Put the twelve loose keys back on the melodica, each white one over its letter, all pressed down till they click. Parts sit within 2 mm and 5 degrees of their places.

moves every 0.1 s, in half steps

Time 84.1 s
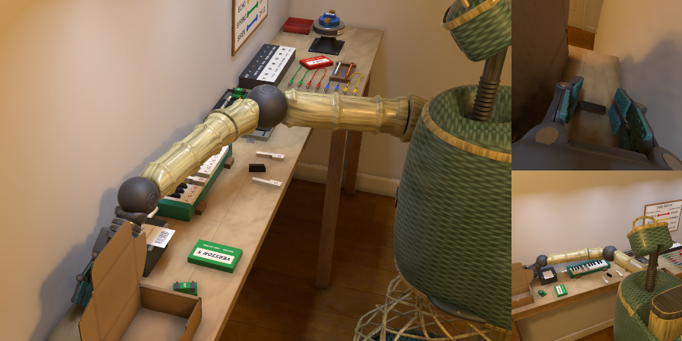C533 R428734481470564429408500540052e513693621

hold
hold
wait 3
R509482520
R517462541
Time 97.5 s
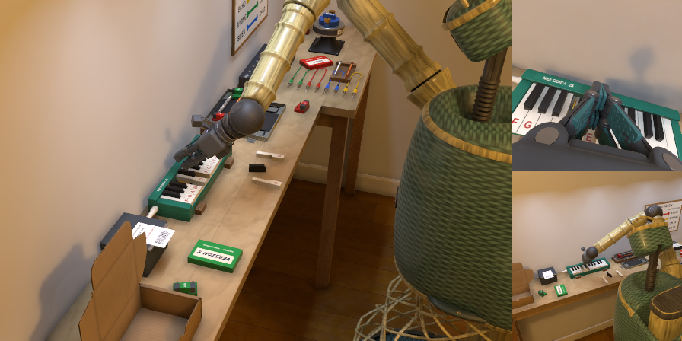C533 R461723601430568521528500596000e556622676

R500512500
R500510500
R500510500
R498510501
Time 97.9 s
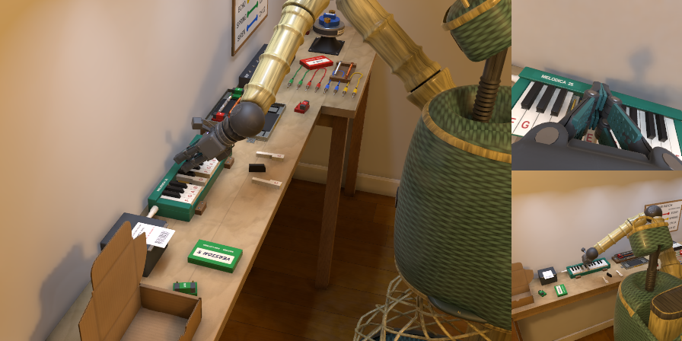C533 R461725601430568521528500596000e556623676

hold
hold
R515486494501500502500
R534462489501500504530
R549440484501500504500
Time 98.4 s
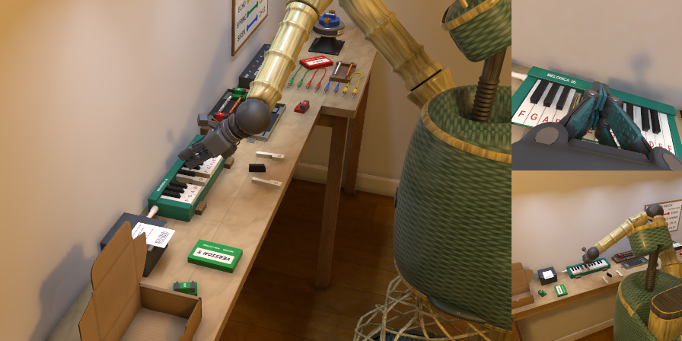C533 R466719600428567521528500596003e558621676

R551436483502500506500
R544452486
R534468489501502502500
R519484495
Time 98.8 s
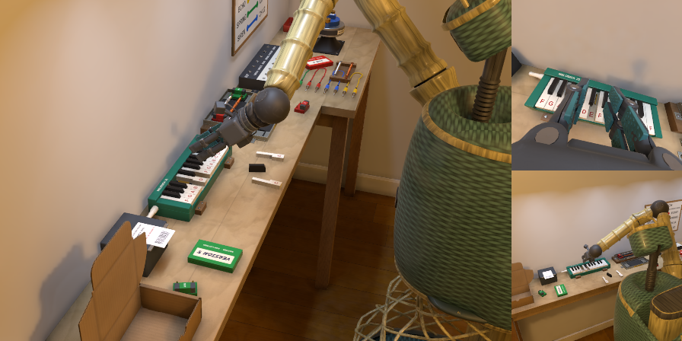C533 R474711597427565522529500596036e566613676

hold
hold
hold
R499498498 B500500499
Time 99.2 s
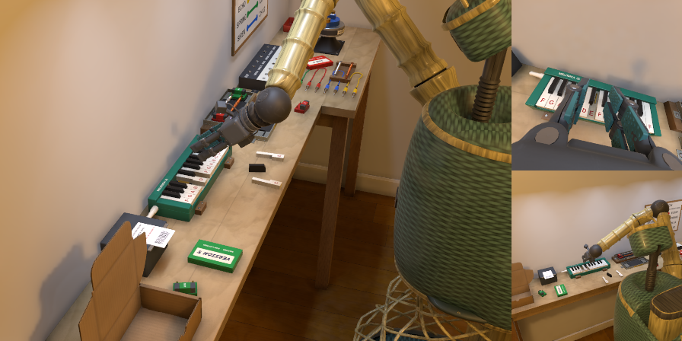C533 R475710597427565522529500596036e566613676

B500500491
B500500477
R503500503 B500500461
B500500447
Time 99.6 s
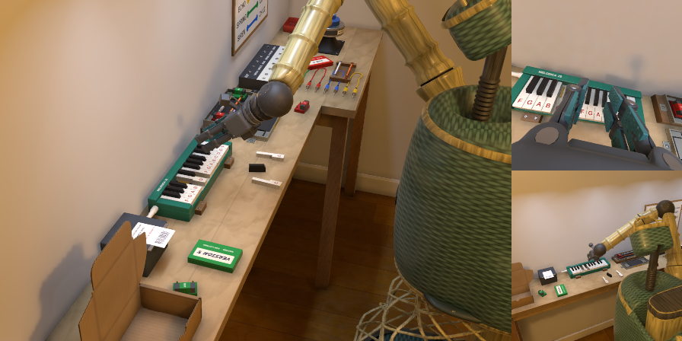C533 R478710611429565528537500593036e573613680

R502498504 B500500437
B500500431
B500500430
B500500432
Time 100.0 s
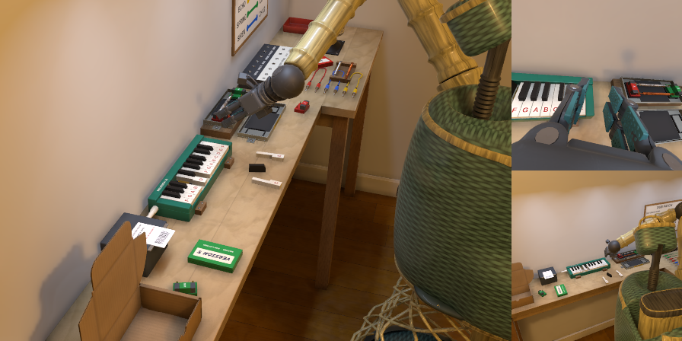C533 R492710644436565542555500584036e598613693

B500500439
B500500449
B500500464
B500500480
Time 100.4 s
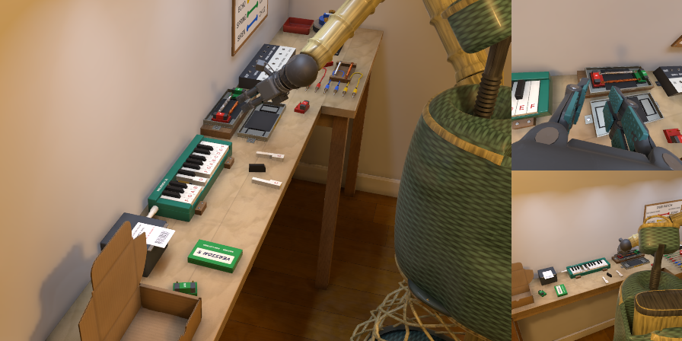C533 R503710663442565549565500576036e619613699

R496502496
hold
hold
R501498499
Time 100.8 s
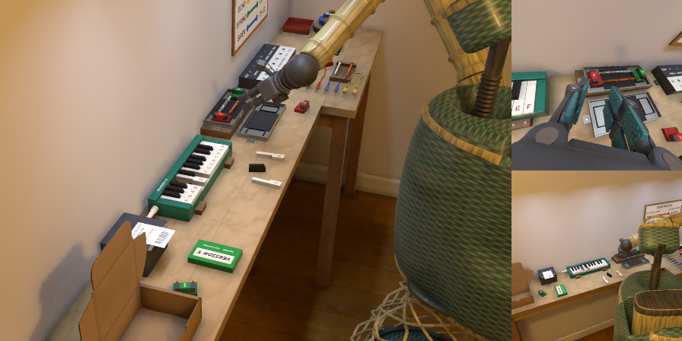C533 R504710665443565550566500575036e620613699

hold
hold
hold
hold
R520488480500496500500
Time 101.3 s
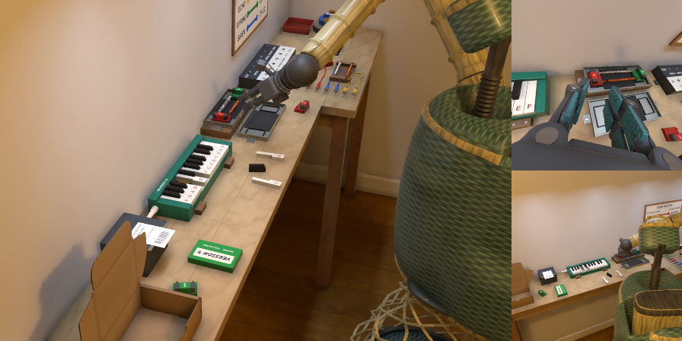C533 R504710665442565550566500575036e620613699

R540478458499488499500
R553492442499476499500
R554518438499464496500
R550538437497458494500
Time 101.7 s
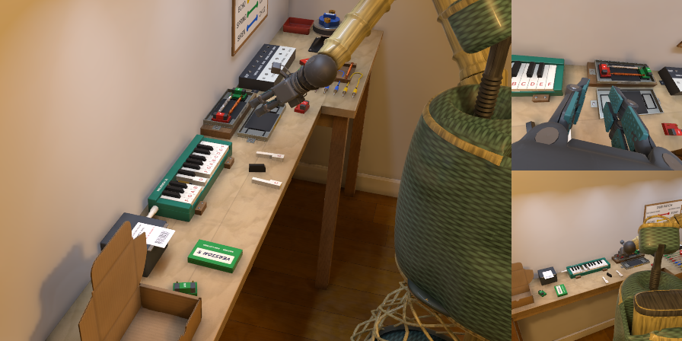C533 R514709654436566540553500585036e627611701

R547542437497456494500
R543548441497458494500
R537550449497464494500
R524554468497476497500
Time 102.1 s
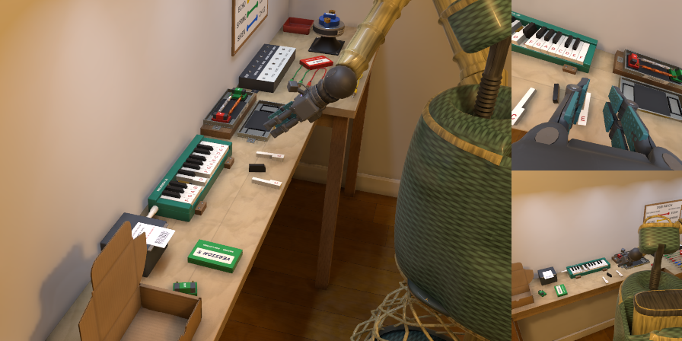C533 R522718643430568521528500596036e630616708

R513548482499486499500
R504530493
hold
hold
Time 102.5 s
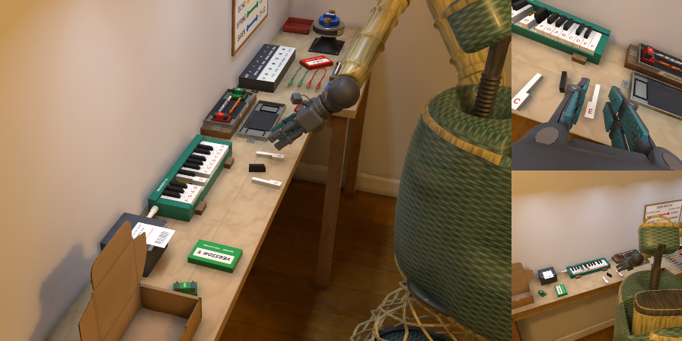C533 R525726639429569514520500598036e627621711

R500500500
hold
R500500500500498500500
R496514501
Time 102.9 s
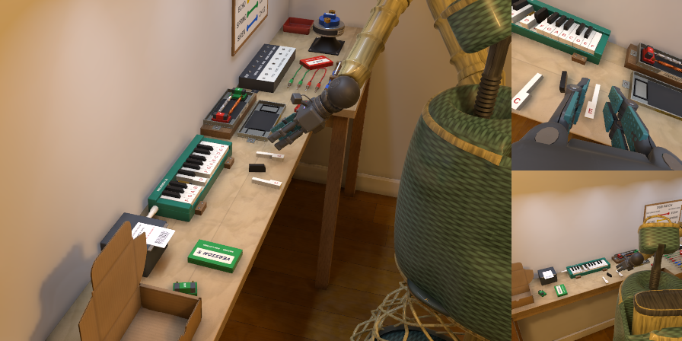C533 R525726639429569514520500598036e628621711

R489538503
R483548503499502499495
R487538501
R494522500500500500494
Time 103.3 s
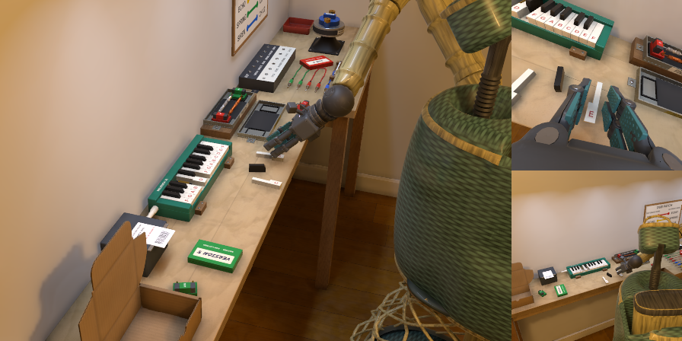C533 R522734640430570514520500598031e621627713

R500512500
R500506500
hold
hold
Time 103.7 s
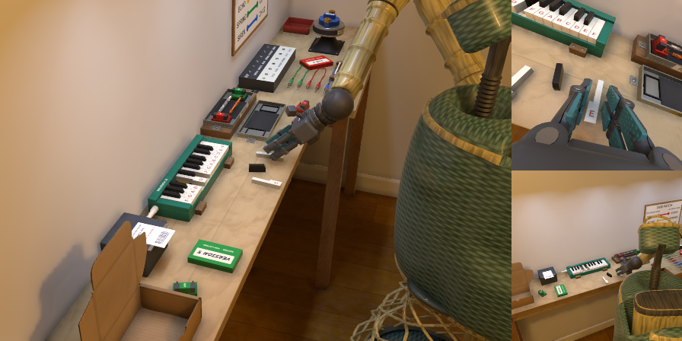C533 R522735640430570514519500598028e620628713

R499500499500500500483
hold
R500500500
hold
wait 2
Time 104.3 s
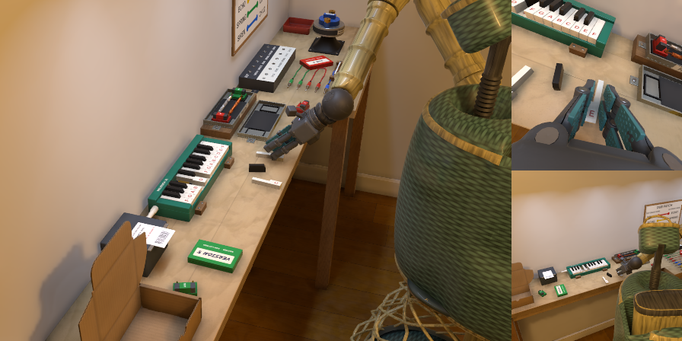C533 R522735640430570514519500598018e620628713

R489472469
R476444436
R457432413501502499500
R440436405501504499500
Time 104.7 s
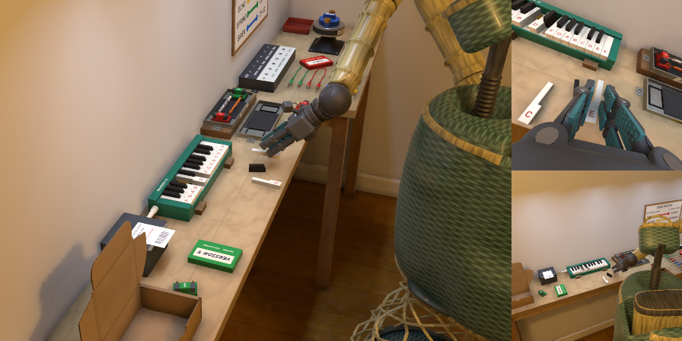C533 R517726629430570514520500598018e614620703

R419448412500504500500
R403460419499504501500
R392476427499506501500
R386488433499506501500
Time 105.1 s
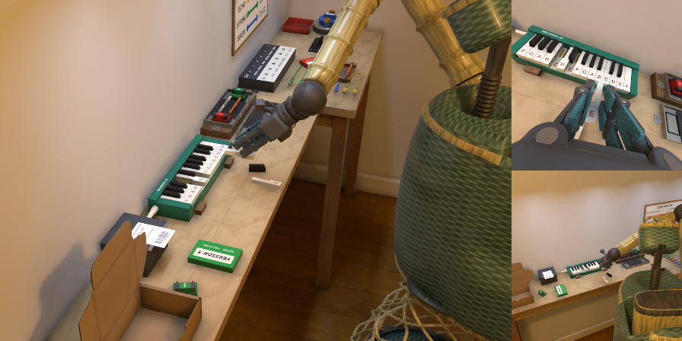C533 R498717611431570517524500597018e598615684

R383496441500504500500
R390504451500504503500
R411520473500504503500
R435530494
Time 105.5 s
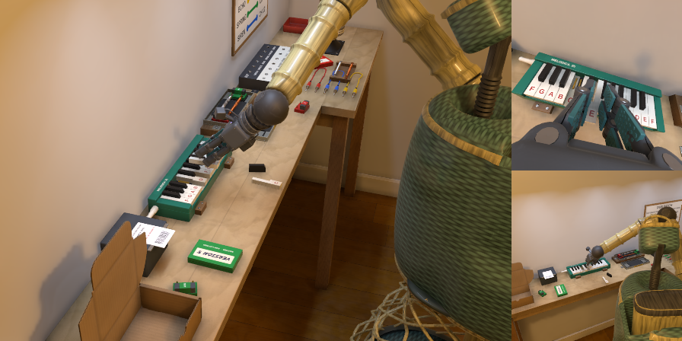C533 R475719600432571520528500596018e581620670

R465522504
hold
hold
hold
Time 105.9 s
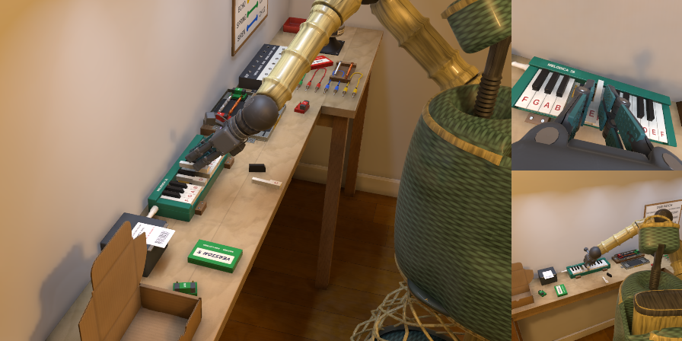C533 R470721601431570520528500596018e578623669

hold
hold
R501500501
hold
hold
